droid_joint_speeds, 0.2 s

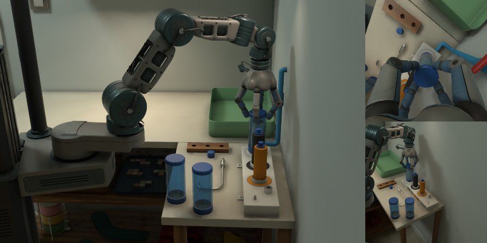R joints 18 -29 31 78 0 72 36, 657 26 177, 0 0 -100, 90 -43 0, 52, tips 0 -35 157, 35 0 157, 0 35 157, -35 0 157. Torso joints 578. Base. Camera 150 -1413 812, 16 90 -40, 98 -18 -3

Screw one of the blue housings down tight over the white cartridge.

[-0.26, 0.32, -0.09, 0.13, 0.06, -0.05, 1.96, 0.77, 0.000, 0.000, 0.000, 0.000, 0.000, 0.000, 0.000, 0.000, 0.000, 0.000, 0.000, 0.000, 0.000, 0.000, 0.000, 0.00]
